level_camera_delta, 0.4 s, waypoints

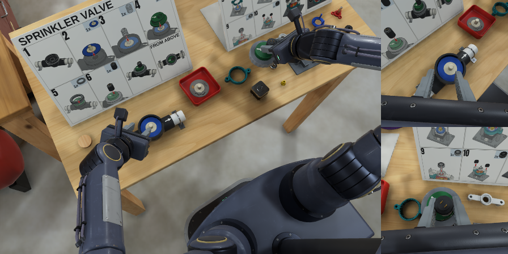R 236 839 547, -40 76 51, 79 0 62, 27. L -137 830 279, 20 78 59, 95 0 -32, 36. Base. Camera 936, 0 94 33, 100 0 0

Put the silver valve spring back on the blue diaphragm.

R500500500500500500473 L402517400499485500500 B500500500
